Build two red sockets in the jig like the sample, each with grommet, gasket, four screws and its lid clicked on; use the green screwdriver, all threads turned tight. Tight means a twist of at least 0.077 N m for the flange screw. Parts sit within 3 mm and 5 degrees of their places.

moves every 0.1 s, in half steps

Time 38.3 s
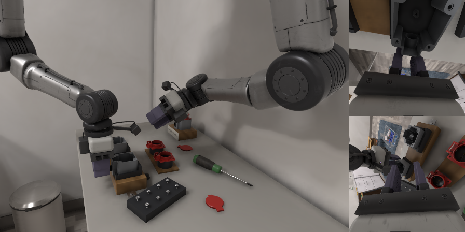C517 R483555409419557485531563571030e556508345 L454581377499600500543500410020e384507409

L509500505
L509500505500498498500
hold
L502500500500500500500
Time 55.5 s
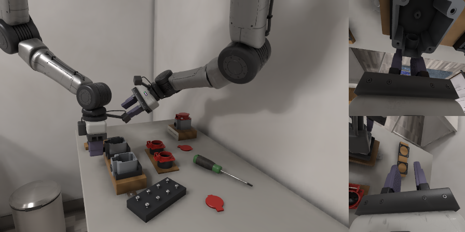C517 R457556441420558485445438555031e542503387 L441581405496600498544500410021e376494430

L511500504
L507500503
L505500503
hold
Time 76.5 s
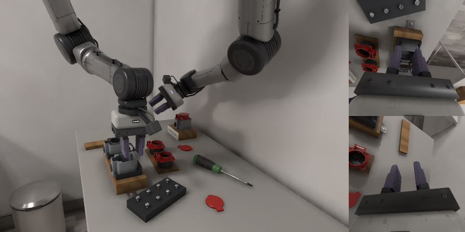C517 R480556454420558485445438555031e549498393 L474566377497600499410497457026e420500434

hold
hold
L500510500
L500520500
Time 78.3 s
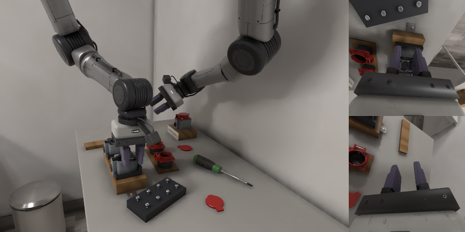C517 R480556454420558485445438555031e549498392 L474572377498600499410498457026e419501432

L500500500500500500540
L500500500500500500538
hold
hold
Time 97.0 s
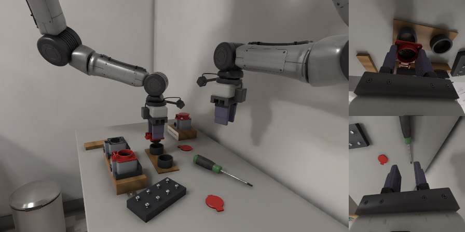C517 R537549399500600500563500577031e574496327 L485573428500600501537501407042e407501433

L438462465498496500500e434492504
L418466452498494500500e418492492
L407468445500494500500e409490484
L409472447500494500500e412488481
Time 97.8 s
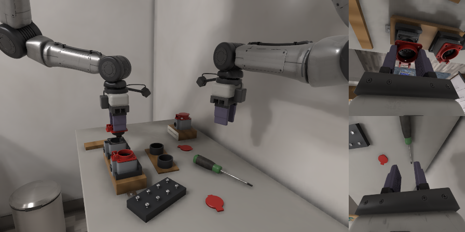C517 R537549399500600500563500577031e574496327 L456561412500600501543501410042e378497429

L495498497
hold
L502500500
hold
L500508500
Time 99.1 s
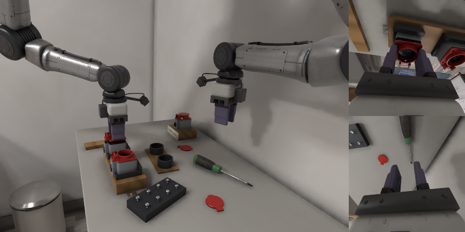C517 R537549399500600500563500577031e574496327 L456568411500600501543501410042e379498427

hold
L500500500
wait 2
L500504500
L500510500
L500512500
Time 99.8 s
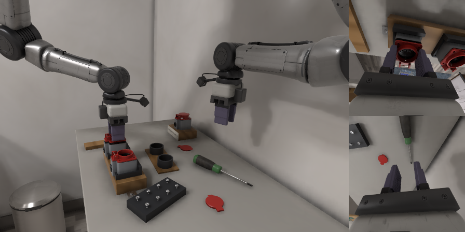C517 R537549399500600500563500577031e574496327 L456569411500600501543501410042e379498426

L500508500
L500504500
hold
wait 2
L498500502500500500515
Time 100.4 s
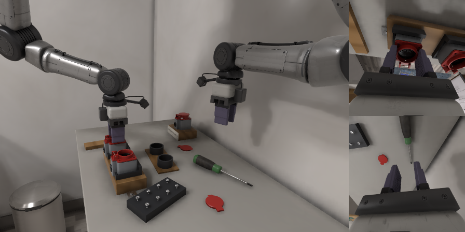C517 R537549399500600500563500577031e574496327 L456571411500600501543501410042e379499426

hold
hold
hold
hold
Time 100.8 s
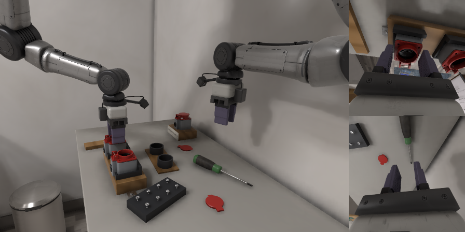C517 R537549399500600500563500577031e574496327 L455571411500600501543501410057e379499426

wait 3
L500494500
L502486498500498500500
L509476493500492500500
L520472485500484500463
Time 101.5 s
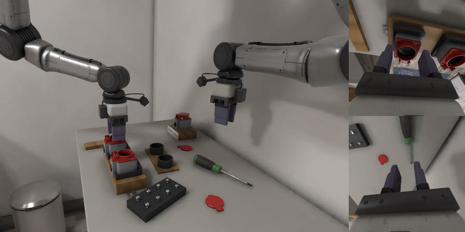C517 R537549399500600500563500577031e574496327 L456568411500600501545501411057e379499426

L542472469500468500500
L562478456500452500500e548536458
L580490441500436500500e567546437
L591500436500428500500e579550419
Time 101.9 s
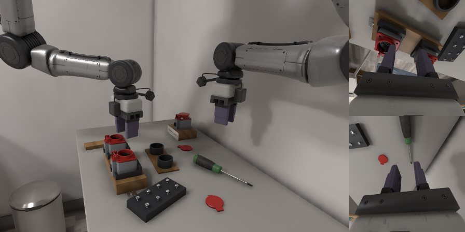C517 R537549399500600500563500577031e574496327 L468563403500600500571501430042e388505417

L595508431500424498500e585546406
L593516433500426498500
L584532441500434500500
L573550448500442500500
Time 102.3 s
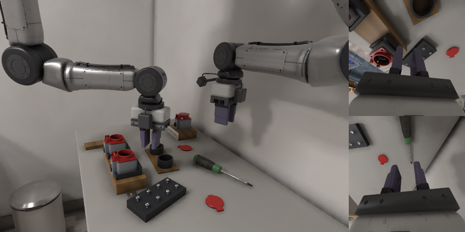C517 R537549399500600500563500577031e574496327 L487567389500600500597500475020e406513398

L558562457500452500500
L542564467500464500500
R500500500 L526550482500478498500
L515532492502488498500
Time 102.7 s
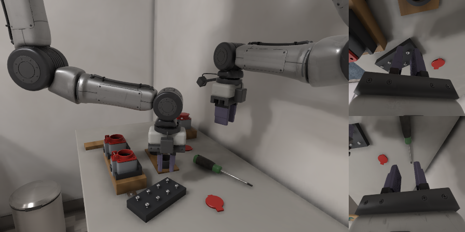C517 R537549399500600500563500577031e574496327 L497579382499600500600501503020e418514386

L506516497e510498500
hold
hold
hold
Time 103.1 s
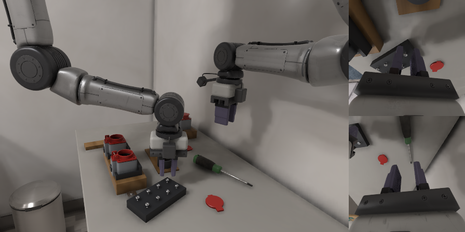C517 R537549399500600500563500577031e574496327 L498581382500600500600500505020e419514386

L500510500
L500520502
L500520502
L500512500
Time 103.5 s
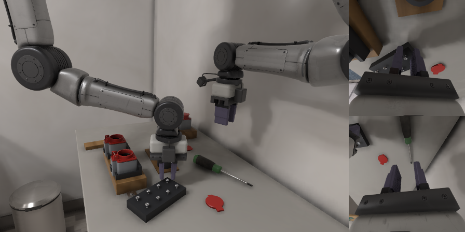C517 R537549399500600500563500577031e574496327 L498585382500600500600500505020e420514386

L500506500
hold
hold
L500500500500500500481
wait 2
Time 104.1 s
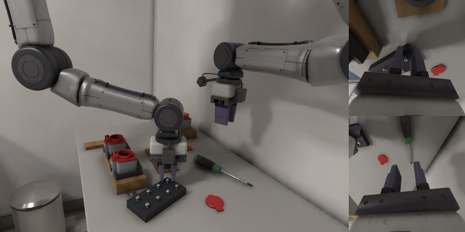C517 R537549399500600500563500577031e574496327 L498585382500600500600500505020e420514386

hold
hold
hold
hold
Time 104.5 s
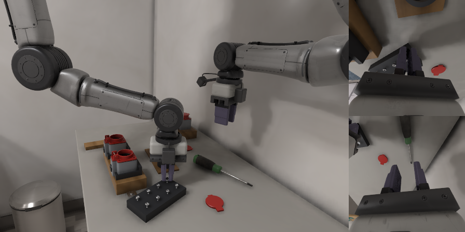C517 R537549399500600500563500577031e574496327 L498585382500600500600500505008e420514386

hold
hold
L500494500
L500486500
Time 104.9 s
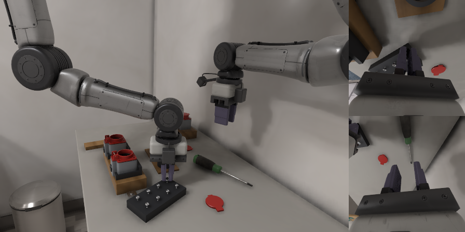C517 R537549399500600500563500577031e574496327 L498585382500600500600500505008e420514386

L497476505
L491466509500502500500
L477458524500506500500
L461452538500512500500
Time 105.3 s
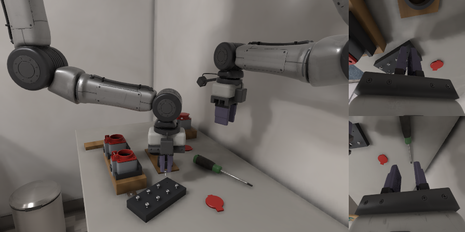C517 R537549399500600500563500577031e574496327 L495578384500600500600500503008e416514387

L444452557500516500500e439498554
L434454571500518502500
L427456578498520502500
L425458578498522500500
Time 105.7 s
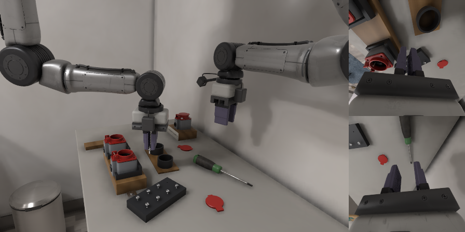C517 R537549399500600500563500577031e574496327 L483568397500600500599500490008e401513399

L421464581500524500500e421472569
L421470583500524500500e423468568
L429482578500520500500e432466559
L437496564500518500500
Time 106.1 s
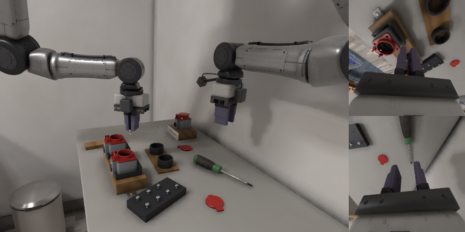C517 R537549399500600500563500577031e574496327 L468562412500600500597499475008e385506412

L453512548500514502500
L469522533500508502500
L486522516500504500500
L495518505
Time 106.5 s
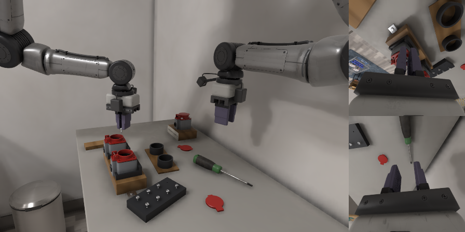C517 R537549399500600500563500577031e574496327 L459565421500600500594500467008e379503416

L500510498
hold
L500502500
hold
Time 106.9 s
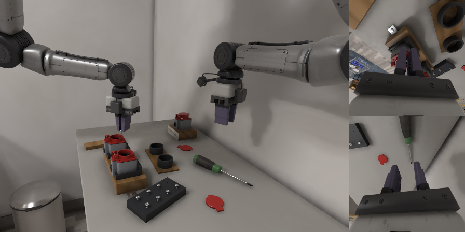C517 R537549399500600500563500577031e574496327 L459567421500600500594500467008e379503416

hold
L500502500
L500506500
L500508500
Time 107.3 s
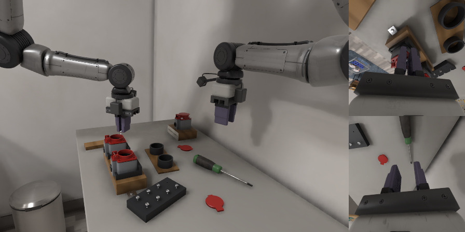C517 R537549399500600500563500577031e574496327 L459567421500600500594500467008e379503416

L500508500
L500508500
L500508500
hold
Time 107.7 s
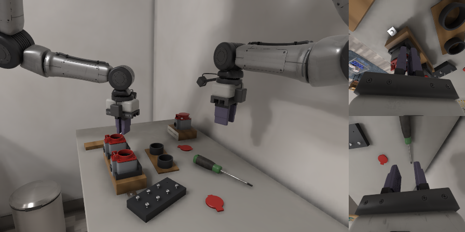C517 R537549399500600500563500577031e574496327 L459569421500600500594500467008e380503415

hold
hold
L500500500500500500512
hold
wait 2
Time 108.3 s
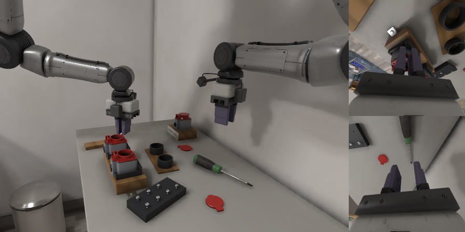C517 R537549399500600500563500577031e574496327 L459569421500600500594500467015e380503415

hold
hold
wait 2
L500492500
L501486496
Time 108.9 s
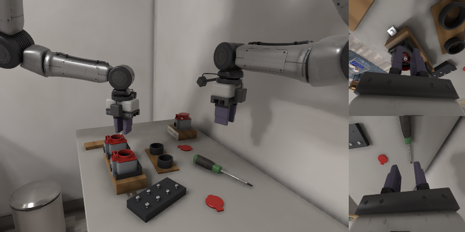C517 R537549399500600500563500577031e574496327 L459568421500600500594500467020e380503415

L512480484500496500500
L523478468500492500500
L540480443500486500500
L553488425500482500500e546528459
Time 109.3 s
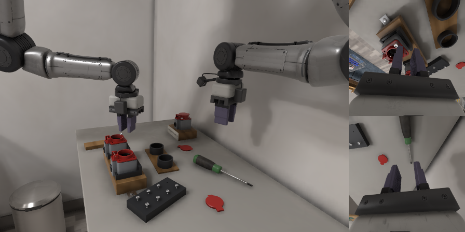C517 R537549399500600500563500577031e574496327 L465564413500600500597500474020e383506412

L563494410500478500500e559532447
L568500405500478500500e565530436
L568508403500478500500e568526427
L567518407500478500500e568522427
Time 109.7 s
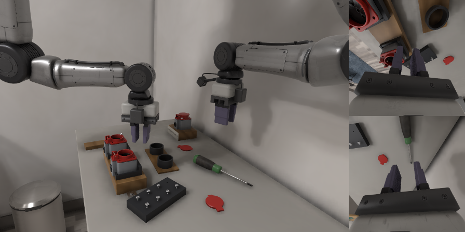C517 R537549399500600500563500577031e574496327 L479565393500600500599500490020e396512399

L562534414500478500500e564516432
L555550423500480500500
L543560439500486500500
L531560453500490498500
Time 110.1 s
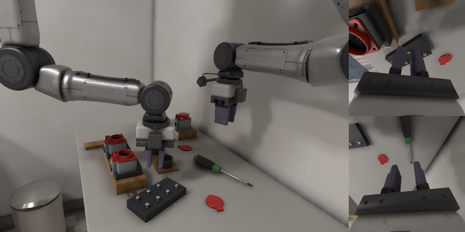C517 R537549399500600500563500577031e574496327 L490576378499600500600501502020e409514386

L518546473500494498500
L510532486500496500500
L504516497
L502504500
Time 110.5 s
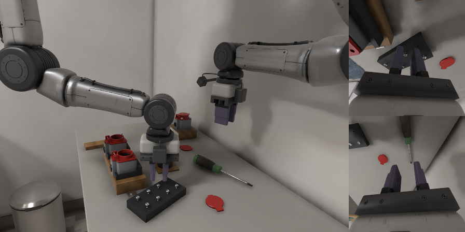C517 R537549399500600500563500577031e574496327 L492581375500600500600500505020e413514382

hold
hold
L500510500
L500522500
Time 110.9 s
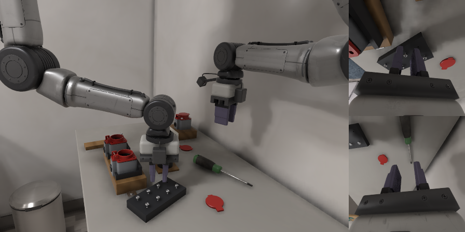C517 R537549399500600500563500577031e574496327 L492582375500600500600500505020e414514382

L500522500
L500514502
hold
hold
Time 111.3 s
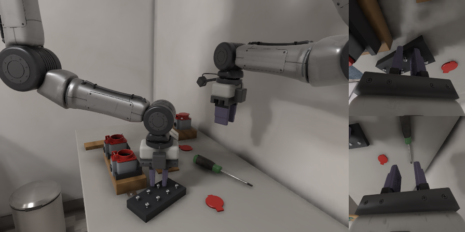C517 R537549399500600500563500577031e574496327 L492585376500600500600500505020e415514382

L500500500500500500481
hold
hold
hold
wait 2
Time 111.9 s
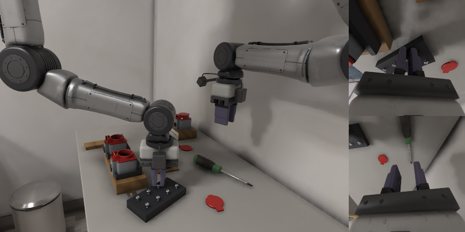C517 R537549399500600500563500577031e574496327 L492585376500600500600500505008e415514382

hold
hold
L500494500
L500486500
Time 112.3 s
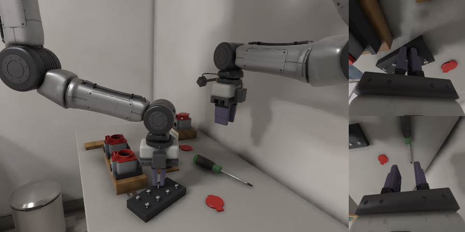C517 R537549399500600500563500577031e574496327 L492585376500600500600500505008e414514382

L496472503500502500500e487500510
L493458505500504500500e480500515
L482442517500510500500
L472430527500516500500
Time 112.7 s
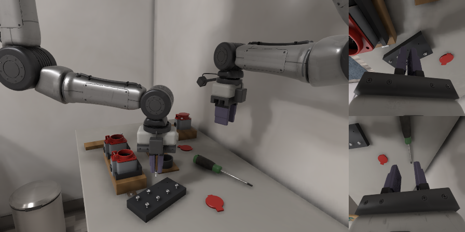C517 R537549399500600500563500577031e574496327 L489575378500600500600500500008e410514385

L456428543500524500500
L444434555500530500500
L438452560500534500500e438488570
L440476558500534502500e442484570
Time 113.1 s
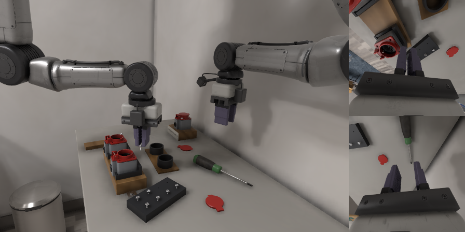C517 R537549399500600500563500577031e574496327 L478562389501600500598499478008e398513395

L453502548500528502500
L467518533500518500500
L482524515500510500500
L493520505
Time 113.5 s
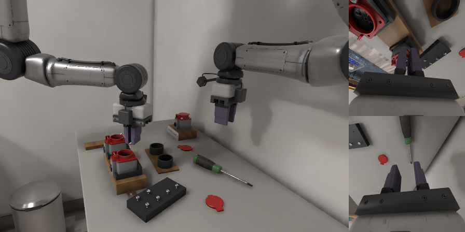C517 R537549399500600500563500577031e574496327 L472566394500600500594500467008e391510403

hold
hold
L500500500
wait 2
L500504500
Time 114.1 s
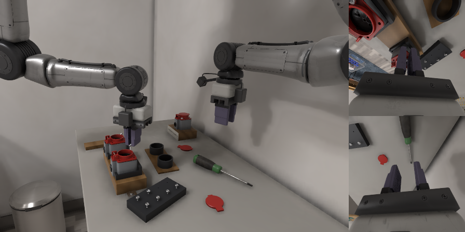C517 R537549399500600500563500577031e574496327 L472567395500600500594500467008e391510403

L500508500
L500508500
L500508500
L500508500
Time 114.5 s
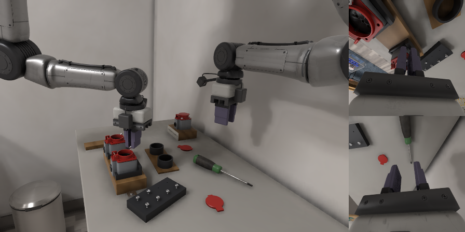C517 R537549399500600500563500577031e574496327 L472568395500600500594500467008e391510403

L500508500
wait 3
L500500500500500500512
hold
hold
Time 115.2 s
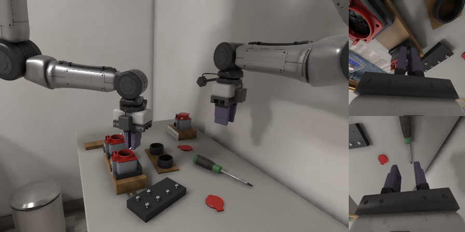C517 R537549399500600500563500577031e574496327 L472569395500600500594500467008e391510403

hold
hold
hold
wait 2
L502494498
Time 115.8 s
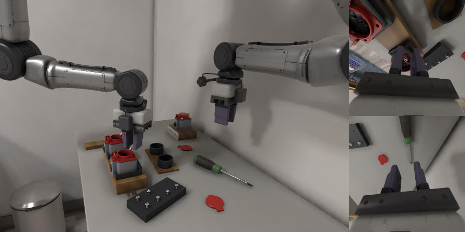C517 R537549399500600500563500577031e574496327 L472569395500600500594500467020e391510403

L503486495
L510480484500506500500
L520478469500514500500
L536486444500524500500
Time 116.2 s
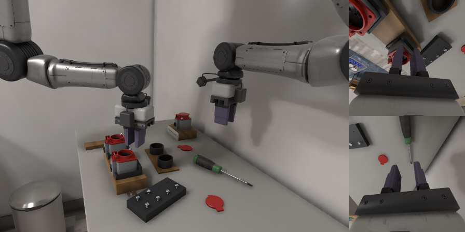C517 R537549399500600500563500577031e574496327 L475565390500600500592500460020e393511402

L548502428500532500500e554510486
L552526419500534500500e564510482
L549548424500532500500
L539562435500528500500
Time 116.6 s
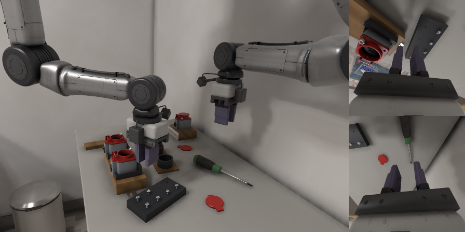C517 R537549399500600500563500577031e574496327 L485572374500600500580500440020e406513397

L529562451498522500500
L518550471498514500500
L510532484500506498500
L503516493
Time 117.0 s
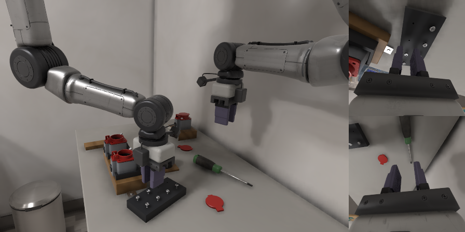C517 R537549399500600500563500577031e574496327 L489581368500600500574500433020e414514393

hold
L500500500500500500500
hold
L500500500
hold
L500506502
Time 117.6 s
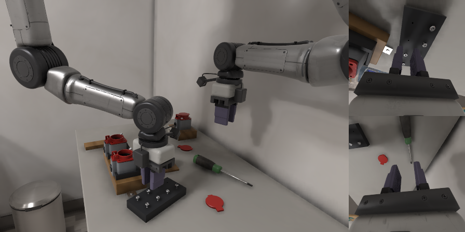C517 R537549399500600500563500577031e574496327 L489581368500600500574500433020e414514393

L500516500
L500520500500502500500
L502516500
L500510500
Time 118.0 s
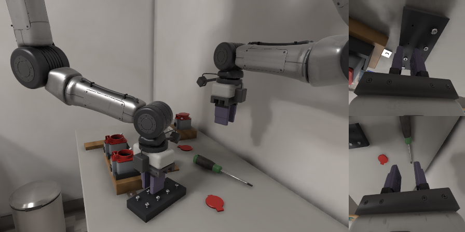C517 R537549399500600500563500577031e574496327 L489585368500600500574500432020e415514392

hold
hold
L500500500500500500481
hold
hold
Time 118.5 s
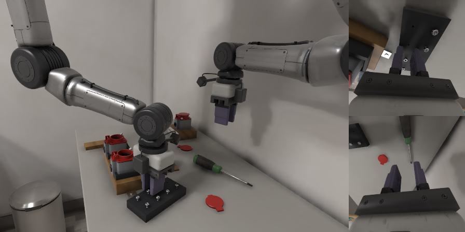C517 R537549399500600500563500577031e574496327 L489585368500600500574500432018e415514392

hold
hold
hold
hold
hold
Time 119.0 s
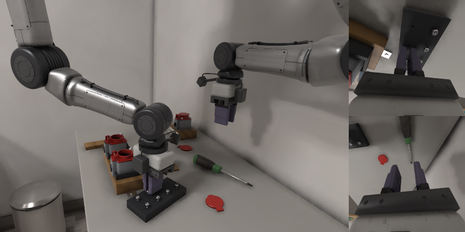C517 R537549399500600500563500577031e574496327 L489585368500600500574500432008e415514392

L500492500
L500484502
L497468505500504500500e492500515
L494454511500508500500e488498526
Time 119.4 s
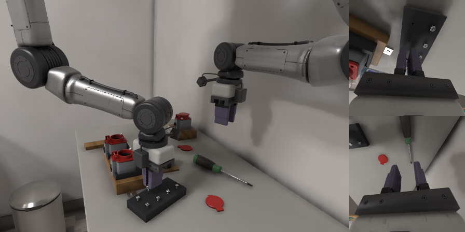C517 R537549399500600500563500577031e574496327 L489581369500600500572500431008e414514393

L486436526500520500500e478496544
L476424540500534500500e473490561
L463424562500552502500
L453434578500566502500
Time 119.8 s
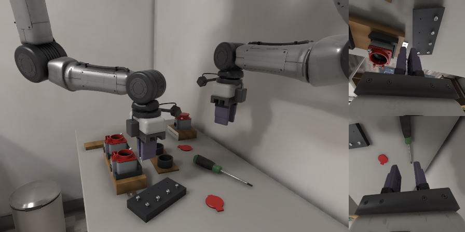C517 R537549399500600500563500577031e574496327 L484567376501600500555500417008e408512406

L447454593500578502500
L442474600500584500500
L441494602500584500500e459438619
L445506593500578502500
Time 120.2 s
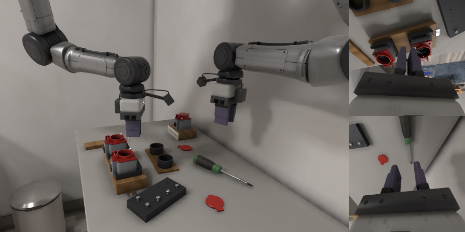C517 R537549399500600500563500577031e574496327 L471561399500600500493501400008e399502430

L458518573500562502500
L471526547498542500500
L485528522498522500500
L495520509500508500500
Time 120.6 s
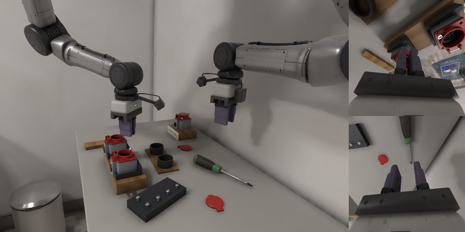C517 R537549399500600500563500577031e574496327 L465566408500600500467500406008e395494440

L500512502
hold
hold
hold
L502500500501500504500
